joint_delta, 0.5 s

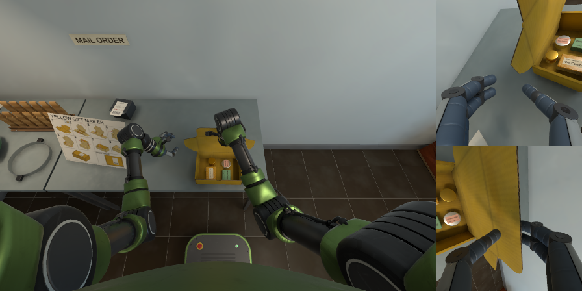R joints -24 14 95 -1 -106 25, 604 -34 293, 67 -1 -74, 74 -1 67, 27, tips 0 -22 145, 12 23 147, -12 22 146. L joints 16 8 87 33 -107 -4, 577 222 230, 58 -40 -70, -80 -40 -44, 42, tips 0 30 146, 12 -29 147, -12 -29 147. Torso joints 827. Base. Head 0 60. Camera 101 1 1036, 50 0 -87, 0 -100 0

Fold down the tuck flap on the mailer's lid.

R500500499500500500489t500506499i500494500m500494500 L500500500500500500501t500500500i500500500m500500500 B500500500
